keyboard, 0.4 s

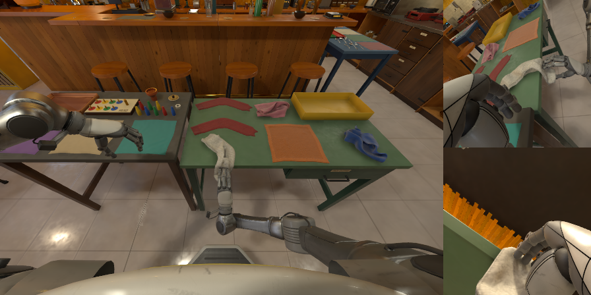R 3 666 374, 0 0 100, 0 -100 0, 74, tips 11 6 134, 25 96 135, 7 96 135, -12 97 132. L -341 415 330, 0 100 0, -87 0 -50, 69, tips 12 -8 134, 25 -94 135, 7 -93 135, -11 -94 131. Base. Head 0 50. Camera 1415, 0 77 64, 100 0 0

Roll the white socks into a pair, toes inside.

R> r1 w22 z24 thumb -2 -12 0 index 0 13 0 middle 0 15 0 ring 0 12 0 L> s1
